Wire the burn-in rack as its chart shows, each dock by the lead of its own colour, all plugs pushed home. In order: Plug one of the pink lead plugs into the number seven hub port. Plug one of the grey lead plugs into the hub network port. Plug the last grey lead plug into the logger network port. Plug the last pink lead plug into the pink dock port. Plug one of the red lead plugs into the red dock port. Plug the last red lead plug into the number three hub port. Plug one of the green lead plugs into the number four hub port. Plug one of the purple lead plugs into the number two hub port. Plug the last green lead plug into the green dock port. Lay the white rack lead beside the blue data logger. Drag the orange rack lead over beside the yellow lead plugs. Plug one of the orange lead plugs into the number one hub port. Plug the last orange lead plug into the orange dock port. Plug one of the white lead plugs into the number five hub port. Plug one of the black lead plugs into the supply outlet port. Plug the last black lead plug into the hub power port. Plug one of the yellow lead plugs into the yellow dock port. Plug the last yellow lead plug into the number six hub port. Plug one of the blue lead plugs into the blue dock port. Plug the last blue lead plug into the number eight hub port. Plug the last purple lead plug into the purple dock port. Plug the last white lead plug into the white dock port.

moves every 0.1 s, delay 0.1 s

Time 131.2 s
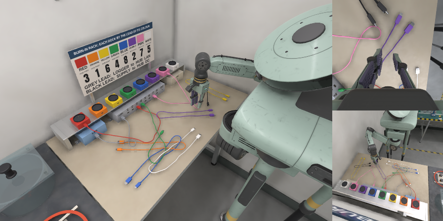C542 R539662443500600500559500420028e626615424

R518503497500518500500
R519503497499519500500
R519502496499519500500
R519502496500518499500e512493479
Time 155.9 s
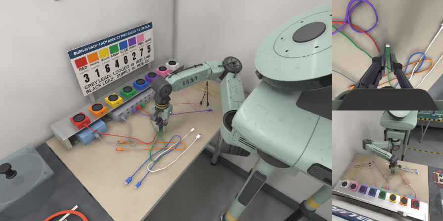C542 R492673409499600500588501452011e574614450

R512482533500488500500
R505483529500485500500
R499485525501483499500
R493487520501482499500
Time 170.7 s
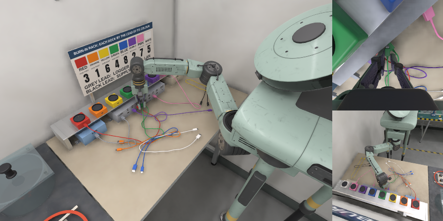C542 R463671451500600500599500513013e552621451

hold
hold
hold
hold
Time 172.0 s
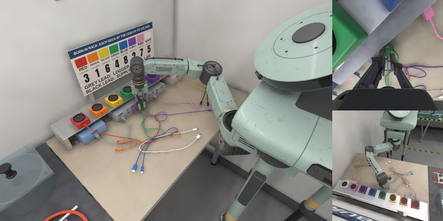C542 R463669450500600500599500513011e552620451

R501487498501486500500
R500489499501484500500
R499490498501483500500
R499491498501483500500
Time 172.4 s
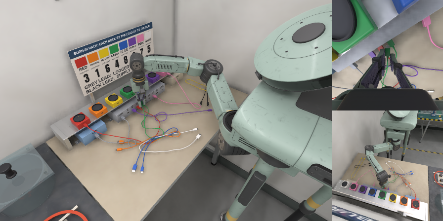C542 R463664450500600501595500532011e553618451

R499490498501483501500e500496499
R499490498501484501500
R498490499501484501500
R496490500501483501500
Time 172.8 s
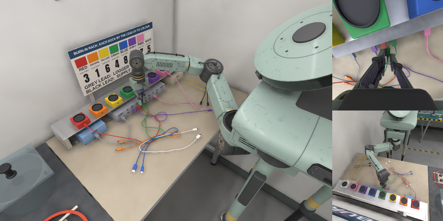C542 R463660449498600503584500555011e552617450

R495490502501484501500
R493490504502485501500
R490491506502487501500
R489495506501492501500e491496497
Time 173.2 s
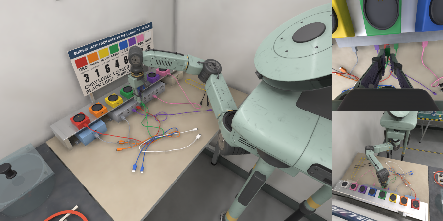C542 R460656450496600504569500572011e551617450

R491499506
R494500505
R496499502
R497500502
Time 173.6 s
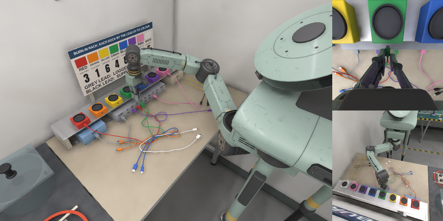C542 R457655452495600504566500575011e547617449

R498500502
hold
R499500500
hold
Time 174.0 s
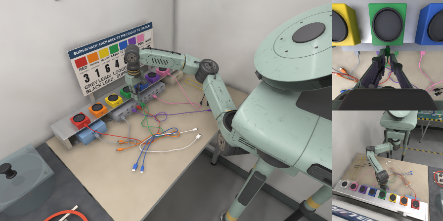C542 R456655453495600504566500575011e547617449

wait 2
R500500501500499500500
hold
R500500500
hold
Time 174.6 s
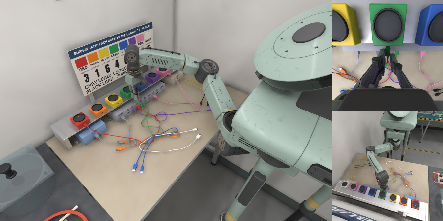C542 R456655453495600504565500576011e546617449

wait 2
R500499501
R499499502
R499500502
R498500502
R498500502
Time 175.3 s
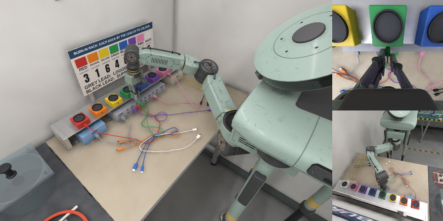C542 R456655453495600504565500576011e546617449

hold
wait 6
R498500502
R497500502
R496500502
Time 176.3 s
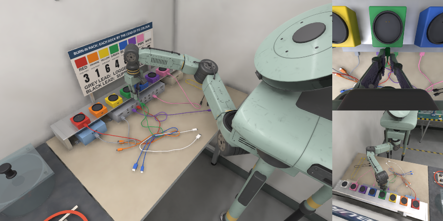C542 R455655454496600504565500576011e545617449

R496500503
hold
hold
hold
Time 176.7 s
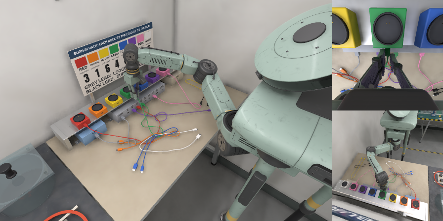C542 R455655454496600503565500576011e545617449

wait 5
R497500503
R496501504
R495501504
R495501504
R495501504
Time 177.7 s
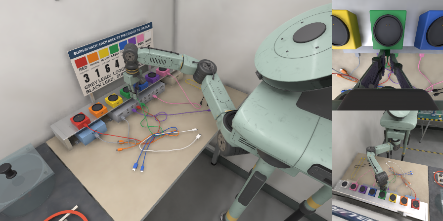C542 R454655454496600503565500576011e544617449

R494501505
hold
hold
hold
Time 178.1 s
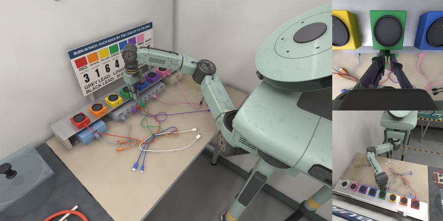C542 R454655454497600503565500576011e543617448

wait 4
R496501504
R498501502
R500501501
R501501500
R501500499
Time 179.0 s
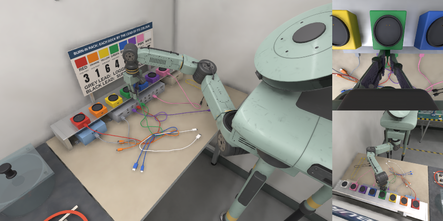C542 R454655454496600504565500576011e544617449

hold
hold
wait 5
R501500500500500499514
hold
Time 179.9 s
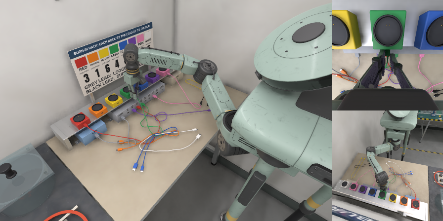C542 R454655454495600504565500576011e545617449

hold
hold
hold
hold
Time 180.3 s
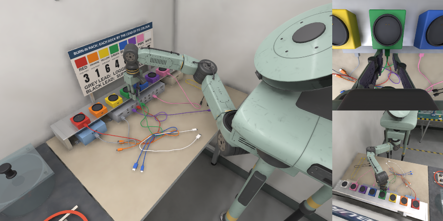C542 R455655454496600504565500576026e545617449

hold
hold
R501491497
R502483492500499500500
R500481478499495499500e496488495
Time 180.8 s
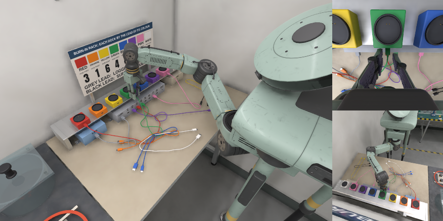C542 R455654454496600504565500576026e545617448

R498487465498491498500
R494493457498489497500
R492497454498489497500e482496493
R491502453498489497500
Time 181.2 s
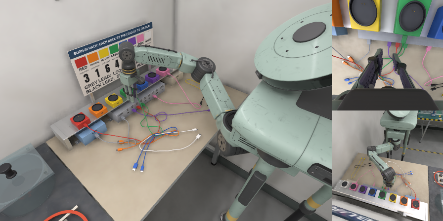C542 R453648439498600502555500584026e541613447

R492506454499489498500
R493510455499489500500e485502495
R494511456499489500500
R494510454499489500500
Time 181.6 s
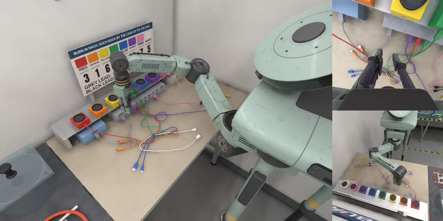C542 R450651420500600500541500591026e534613444

R493508454500489500500
R493508456500489500500e481500491
R495508457499490500500
R496507466499492500500
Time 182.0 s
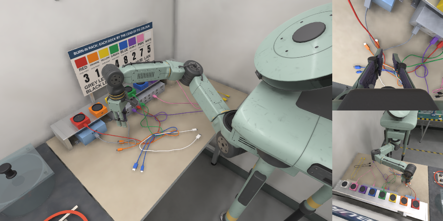C542 R447654400500600501525499597026e526614441

R496506475500494500500
R497503488
R499501496
R500500500499500500500
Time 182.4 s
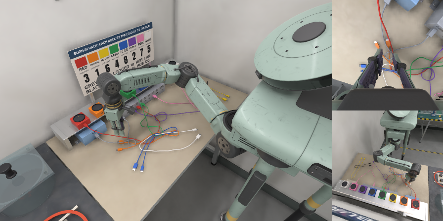C542 R446656391500600501519499598026e520615438

hold
hold
hold
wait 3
R509501497500501500504
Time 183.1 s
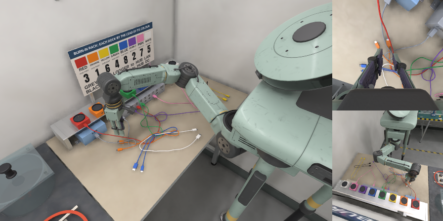C542 R446656391500600500519500598026e520615438

R519501494500503500500e513496506
R529500491500504500500
R536498489500505500500
R539499487500505500500
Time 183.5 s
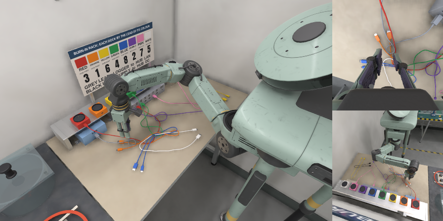C542 R455656388500600500523500597030e525614440

R539501486500506500500e523494508
R540505486500506499500
R539508487500506499500
R538510487499506499500e521499507
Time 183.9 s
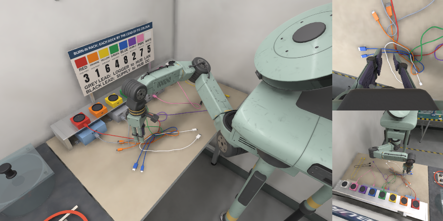C542 R471658383499600501531499595030e535612444

R538510488499505499500
R531508490499504499500
R521507492499503499500
R510504496500502499500
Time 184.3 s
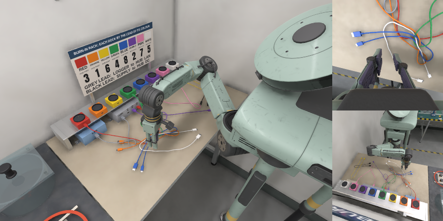C542 R485661378500600500537500593030e543612446

hold
hold
hold
hold
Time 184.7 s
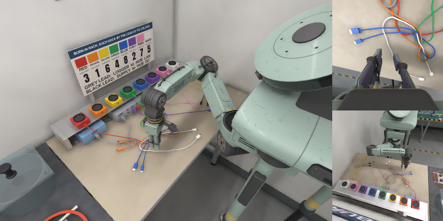C542 R487662377500600500539500592030e544612446

hold
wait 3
R501505500500496500490
R503511500500491500500
R505516502500487500500
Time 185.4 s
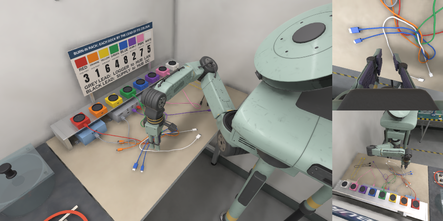C542 R487663377500600500535500594027e543612446

R507520503500484500500
R507523503500483500500e504518507
R506523502500484500500
R503520502500489500500
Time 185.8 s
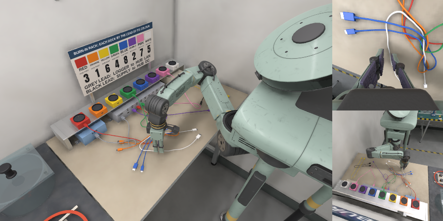C542 R490672378500600500513500599020e544619449

R501516502500494500500
R500509501
hold
hold
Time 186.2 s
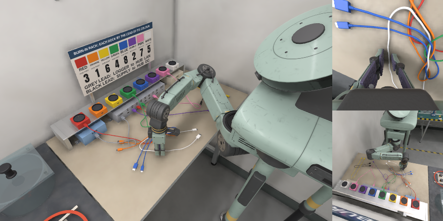C542 R490678379500600500504500600020e544624450

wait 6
R500500500500500500480
hold
hold
hold
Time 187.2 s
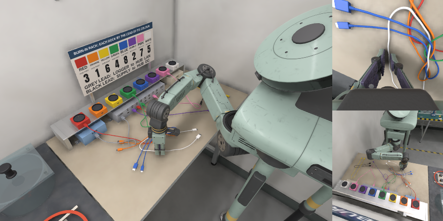C542 R490678379500600500505500600009e544624450

hold
hold
hold
hold
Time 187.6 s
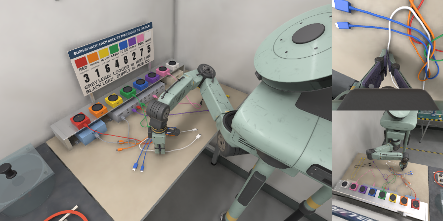C542 R490678379500600500505500600001e544624450

hold
hold
R499495496
R498490492
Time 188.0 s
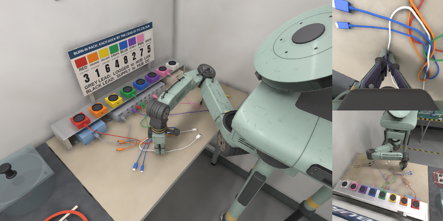C542 R490678379500600500505500600000e544624450

R497485485
R497484479
R495487475
R495491473
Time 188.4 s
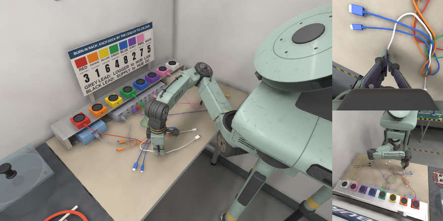C542 R489672373500600501505499600000e538620448

R496493471
R497493470e476485484
R496493471
R496493470e471496482
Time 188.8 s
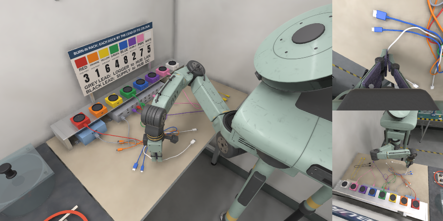C542 R487668361500600501505499600000e527614441

R496493470e467506482
R495492470
R494492471
R494493473
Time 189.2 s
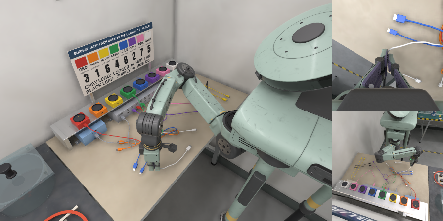C542 R485666350500600501505499600000e514613433

R495494473e478497479
R496494473e474507479
R496493471
R497494471
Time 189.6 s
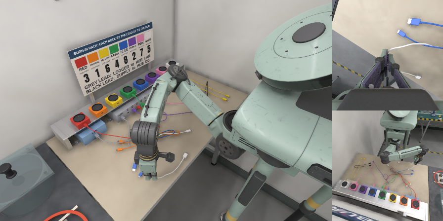C542 R483662337500600501505499600000e504611423

R498495476
R499497483
R499498491
hold
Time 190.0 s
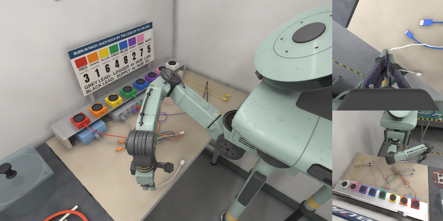C542 R482660327500600501505499600000e498609414

R500500500
hold
hold
hold
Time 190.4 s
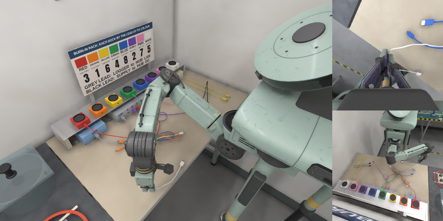C542 R481660326500600501505499600000e498609414

hold
hold
hold
hold
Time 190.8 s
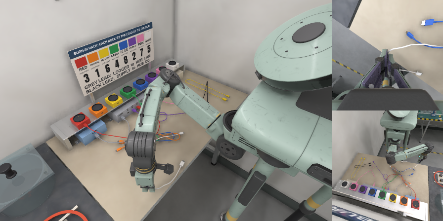C542 R481660326500600500505500600000e498609414

hold
hold
hold
hold
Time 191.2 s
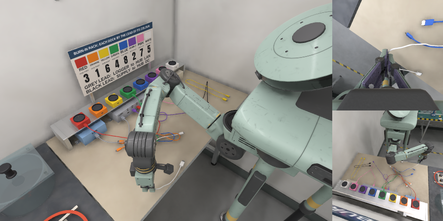C542 R481660326500600500505500600000e498609414

R499500499
R497499496500503500500
R494497492500507500500
R491496487500511500500e490502487
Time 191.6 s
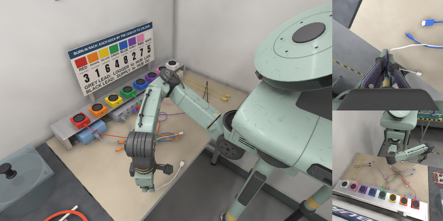C542 R481660326500600500505500600000e497609413

R489495483500514500500e485508484
R488495481500515500500
R488495481500516501500
R488494481500516501500
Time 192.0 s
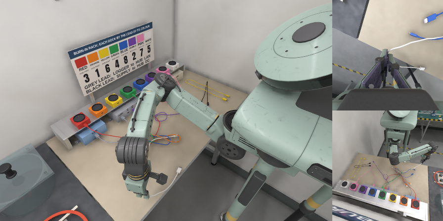C542 R476658319501600500525499597000e493610407

R487494480499515501500e491499481
R490495484499512500500e490506485
R493496490499508500500e492508489
R497498496500504501500
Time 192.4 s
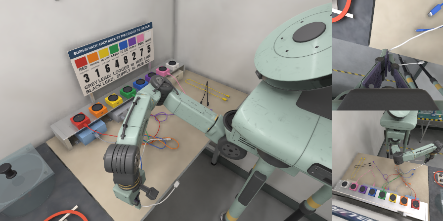C542 R471656311501600500545500589000e489609399

R499499498
hold
hold
hold
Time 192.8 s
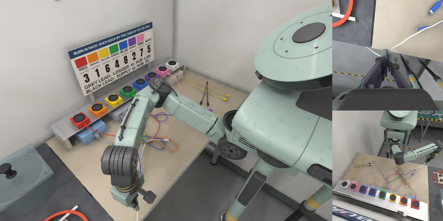C542 R471655310500600500548500588000e488609397

hold
hold
hold
hold
